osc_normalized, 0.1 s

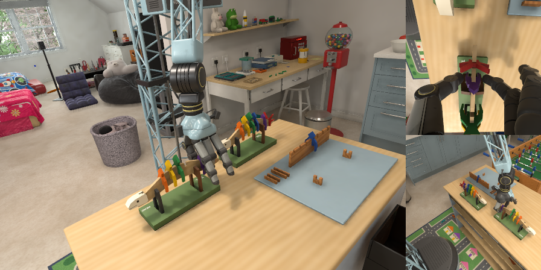R 646 -380 101, 4 0 -100, 100 -3 4, 41, tips 0 -34 176, 30 104 172, 0 30 178, -30 104 172. Camera 1201 -792 542, -71 55 -44, 65 75 -10

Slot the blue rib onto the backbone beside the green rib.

[0.001, -0.001, 0.011, 0.000, 0.000, 0.000, 0.43, 0.000, 0.000, 0.000, 0.000, 0.037, -0.027, 0.000, 0.000, 0.000, 0.000, 0.018, -0.015]
